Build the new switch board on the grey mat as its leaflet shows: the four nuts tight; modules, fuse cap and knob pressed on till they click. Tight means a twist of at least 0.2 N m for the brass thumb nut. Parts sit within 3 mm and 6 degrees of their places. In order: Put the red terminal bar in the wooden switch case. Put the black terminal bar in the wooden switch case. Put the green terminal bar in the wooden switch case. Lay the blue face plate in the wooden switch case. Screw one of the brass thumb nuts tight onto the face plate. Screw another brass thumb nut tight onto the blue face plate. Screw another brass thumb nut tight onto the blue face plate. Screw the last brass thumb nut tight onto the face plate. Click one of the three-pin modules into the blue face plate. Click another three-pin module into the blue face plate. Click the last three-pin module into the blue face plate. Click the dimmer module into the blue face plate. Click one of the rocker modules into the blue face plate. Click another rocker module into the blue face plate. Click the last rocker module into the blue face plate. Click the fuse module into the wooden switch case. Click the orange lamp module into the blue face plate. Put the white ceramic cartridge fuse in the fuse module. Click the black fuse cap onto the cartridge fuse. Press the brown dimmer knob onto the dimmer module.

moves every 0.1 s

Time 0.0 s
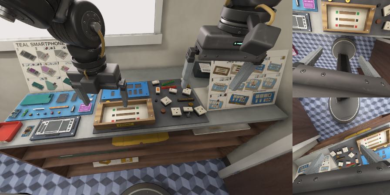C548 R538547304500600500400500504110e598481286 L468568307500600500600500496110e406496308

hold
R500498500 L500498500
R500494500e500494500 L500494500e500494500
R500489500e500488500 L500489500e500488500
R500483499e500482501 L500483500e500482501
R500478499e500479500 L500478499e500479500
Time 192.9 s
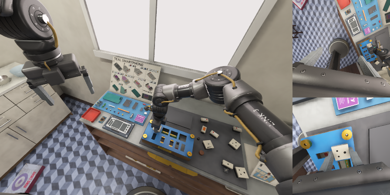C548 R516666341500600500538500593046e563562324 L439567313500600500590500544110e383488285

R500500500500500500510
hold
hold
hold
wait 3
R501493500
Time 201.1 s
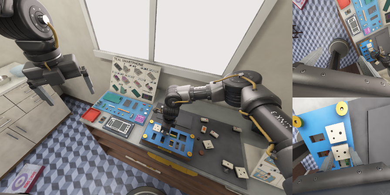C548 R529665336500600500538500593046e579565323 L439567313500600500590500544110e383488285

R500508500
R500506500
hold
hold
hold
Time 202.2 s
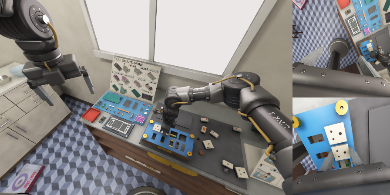C548 R529666336500600500538500593046e579566323 L439567313500600500590500544110e383488285

R500500500500500500510
hold
hold
hold
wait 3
R501492499
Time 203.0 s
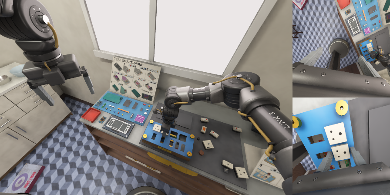C548 R529667336500600500538500593056e579566323 L439567313500600500590500544110e383488285

R502483498
R509472495500503500500
R518470489500507500497
R535478480500514500500e540483492
R549492472500519500500e550493486
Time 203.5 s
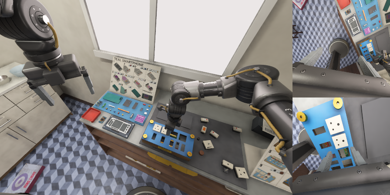C548 R536656332500600501546499589053e589558322 L439567313500600500590500544110e384488285

R560502465499524500500e561502478
R564506463499525500500e565507471
R566507461499526500500e565506465
R566507461500526500500e564503459
R565507461500526500500
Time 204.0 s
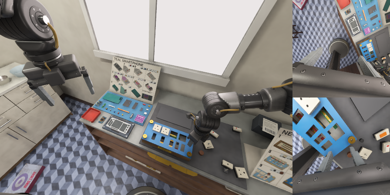C548 R563657316500600500576500565053e619560307 L439568313500600500590500544110e383488285

R565506461500526500500
R565507461499526500500
R566507461499526500500
R566507462500526500500
R564506462500525499500e540493426
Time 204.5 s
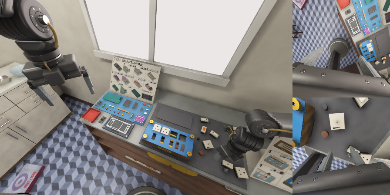C548 R599661296500600500598500522053e648560276 L439567313500600500590500544110e383488285

R558505465500523499500e530491432
R549504471500520500500
R535503480500514500500
R523503487500509500500
R511501494
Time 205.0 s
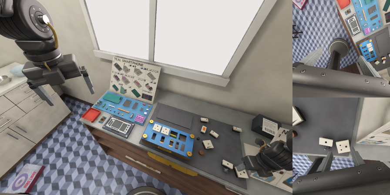C548 R621663284500600500600500492053e658557251 L439567313500600500590500544110e383488285

hold
hold
hold
hold
R500506500
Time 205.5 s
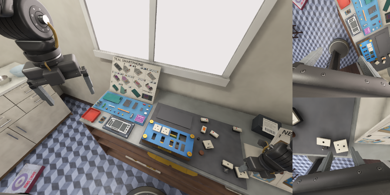C548 R622663283500600500600500491053e658557249 L439567313500600500590500544110e383488285

R500512501
R500520501
R500523501
R500521500500501500500
R500515500
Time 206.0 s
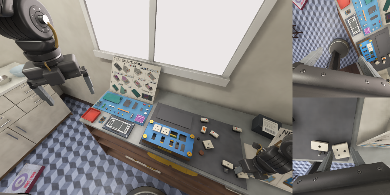C548 R622672283500600500600500490053e657561253 L439567313500600500590500544110e383488285

R500508500
hold
hold
hold
R500500500500500500485
hold
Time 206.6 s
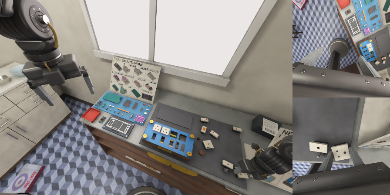C548 R622674283500600500600500490047e657562254 L439567313500600500590500544110e383488285

hold
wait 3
R500493500
R499483500500499500500
R497468502500498500500
R492457504500497500500
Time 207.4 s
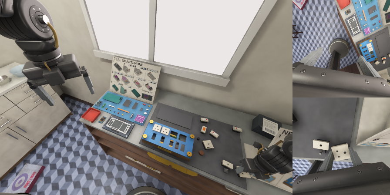C548 R622668284500600500600500492046e657559251 L439567313500600500590500544110e383488285

R481456511500492500500
R468464519499486499500e493490533
R453478529499478499500e482495561
R444490536499474500500e471498576
R439497538499472500500e464501579
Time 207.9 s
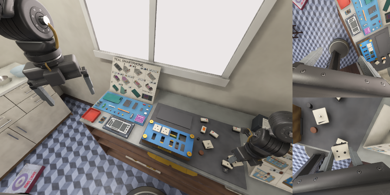C548 R605653294500600500598500518046e652556269 L439568313500600500590500544110e383488285

R437497539500472500500e456500577
R436496538500471500500
R436496537500471501500
R437496538500471501500
R437497538501472501500
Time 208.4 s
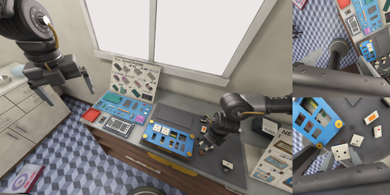C548 R574652312500600499578500563046e627556302 L439568313500600500590500544110e383488285

R438497538501472500500e438496544
R440497536500473500500
R446497533500475500500
R455500526500479501500
R470511518501486501500
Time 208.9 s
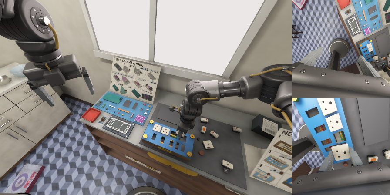C548 R548651327501600499547500588046e599555319 L439568313500600500590500544110e384488285

R484521510501492500500
R494525504
R499520501
R500512500
hold
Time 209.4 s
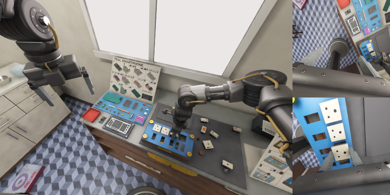C548 R541660331500600500537500593046e593562320 L439568313500600500590500544110e383488285

hold
hold
hold
R501503500
R501507500
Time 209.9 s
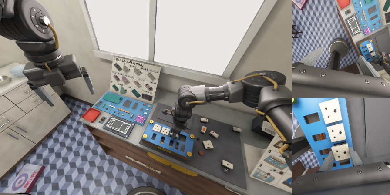C548 R541661331500600500537500593046e593562320 L439568313500600500590500544110e383488285

R500511499
R500513500
R500512500
R500510500
R500507500
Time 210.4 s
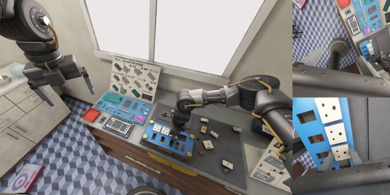C548 R541667331500600500538500593046e592566320 L439568313500600500590500544110e383488285

R500506500
hold
hold
R500504500500500500500
hold
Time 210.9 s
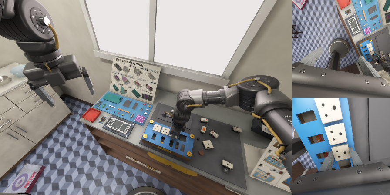C548 R541667331500600500537500593046e592567320 L439568313500600500590500544110e383488285

hold
hold
R500502500
R500499500
hold
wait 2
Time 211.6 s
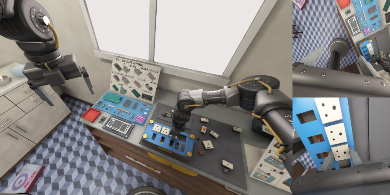C548 R541667331500600500537500593046e592567320 L439568313500600500590500544110e383488285

R500499500500500500514
R500499500500500500510
hold
R500500500
hold
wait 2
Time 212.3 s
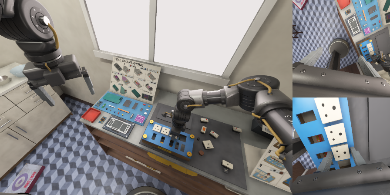C548 R541667331500600500537500593056e592567320 L439568313500600500590500544110e383488285

R501493500
R502485499500502500500
R505478499500508500500
R511477497500517500505
R520483495500529500500
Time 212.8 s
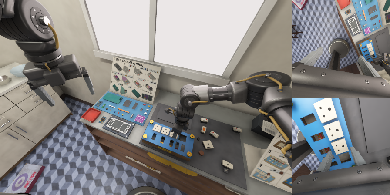C548 R544659330500600500551500586056e596562319 L439568313500600500590500544110e384488285

R527491493500540500500e527496490
R533498492500549500500e530500487
R535499492500553500500
R536498491500555500500
R536498490500555500500
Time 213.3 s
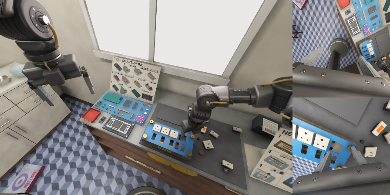C548 R560657327500600500598500518061e611562312 L439568313500600500590500544110e383488285

R536498491500555500500
R537498491500556500500
R537498491500556500500e531500476
R537498491500556500500e530498475
R535498491500554500500e528498475
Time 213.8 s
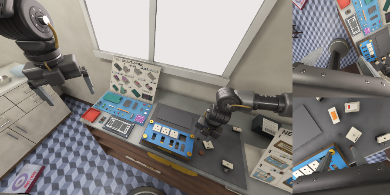C548 R578656322500600500572500430061e627563301 L439568313500600500590500544110e383488285

R534498491500553500500e525500475
R531499492500547500500e522499477
R525502494500539500500
R517512495499526500500
R509522498499515500500
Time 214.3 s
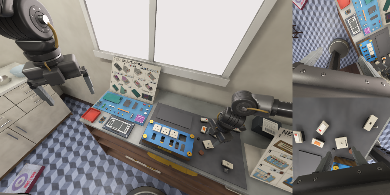C548 R591658320500600500514500401061e637563291 L439567313500600500590500544110e383488285

R504525499500506500500
R501520500
R500511500
R500504500
hold
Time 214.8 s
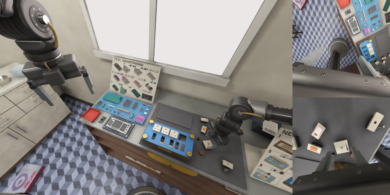C548 R591665319500600500511500401061e637568290 L439567313500600500590500544110e383488285

hold
hold
R501505499
R501511498
R501516498
R500517500
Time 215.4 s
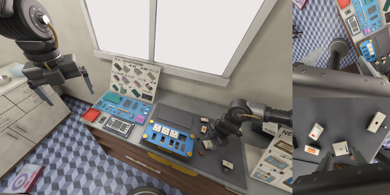C548 R592668319500600500511500401061e636570290 L439567313500600500590500544110e383488285

R500516501
R500514500
R500508500
hold
hold
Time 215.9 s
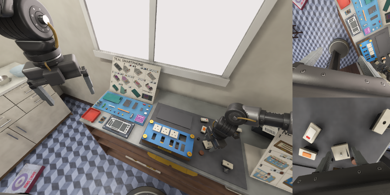C548 R592674319500600500511500401061e635573290 L439567313500600500590500544110e383488285

R500499500500501500477
hold
hold
R500500500
hold
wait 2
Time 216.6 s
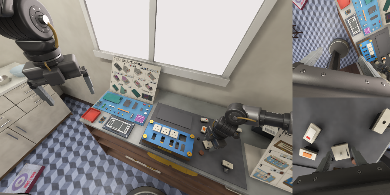C548 R592674319500600500510500401053e635573290 L439567313500600500590500544110e383488285

hold
hold
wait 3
R500492500
R500483500500499500500
R498466501500496500500
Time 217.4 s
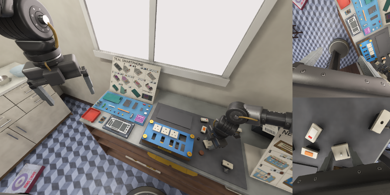C548 R592671319500600500511500401046e636572290 L439567313500600500590500544110e383488285

R496456500500492500500e504472503
R490456502500481500500
R484465503499469500500e492473515
R477480504499455500500e485479521
R474490506500447499500e480485524
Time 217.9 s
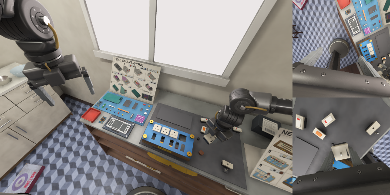C548 R586654320500600500549500413046e634560295 L439568313500600500590500544110e383488285

R471496505500443500500e478493523
R471496506500442500500e477496522
R471497505500442500500e477495521
R471497505500442500500e475495521
R471497506500442501500e476494519
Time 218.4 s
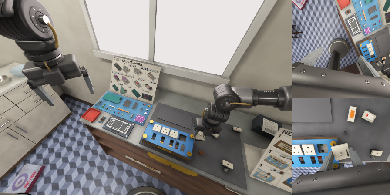C548 R572652323500600500600500492046e623556305 L439567313500600500590500544110e383488285

R472496506500443501500
R471497506500442500500
R471497505500443500500
R474498505500449500500
R479500504500457500500
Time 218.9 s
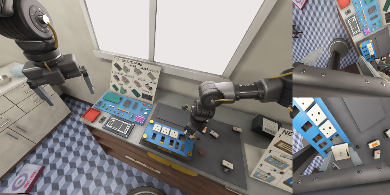C548 R558650325500600500564500577046e611554313 L439567313500600500590500544110e383488285

R485510503500469500500
R491520502500481501500
R497524500500492501500
R500521500
R500513500
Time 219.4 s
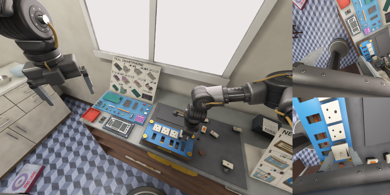C548 R554659326500600500538500593046e606560315 L439567313500600500590500544110e383488285

hold
hold
hold
hold
R501503500500499500500
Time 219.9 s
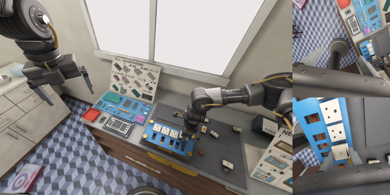C548 R554660326500600500538500593046e606561315 L439567313500600500590500544110e383488285

R500507500
R500511499
R500512499
R500512500
R500510500
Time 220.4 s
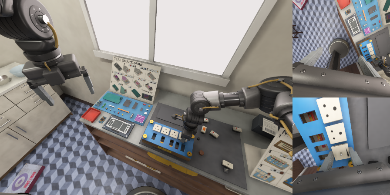C548 R554665326500600500537500593046e605564315 L439567313500600500590500544110e383488285

R500508500
R500505500
R500504500
hold
hold
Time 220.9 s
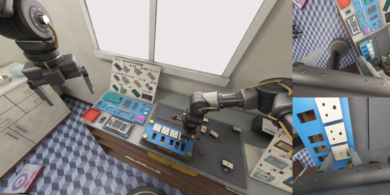C548 R554666326500600500537500593046e605565316 L439567313500600500590500544110e384488285

R500501500
R500499500
hold
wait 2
R500499500500500500515
R500499500500500500510
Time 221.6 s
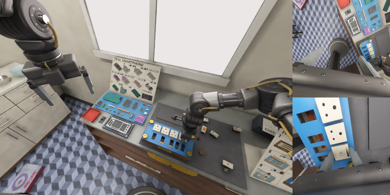C548 R554666326500600500537500593046e605565315 L439567313500600500590500544110e383488285

hold
hold
hold
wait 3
R500493500
R502484500
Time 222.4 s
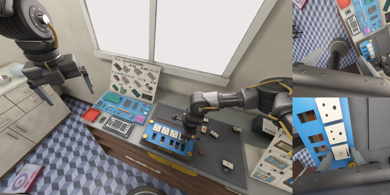C548 R554665326500600500537500593056e605565315 L439567313500600500590500544110e383488285

R507472501500502500500
R515467502500504500483
R530475505500507500500
R545490507500510500500
R558507509500513500500
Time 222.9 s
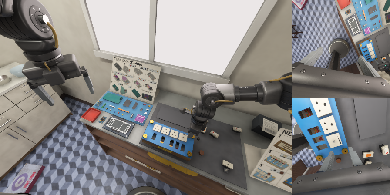C548 R565654328500600500545500589039e616556311 L439567313500600500590500544110e384488285

R565516511500515500500
R569521511500516500500
R568520511500516500500
R562519510500515499500e522505478
R553516509500513499500
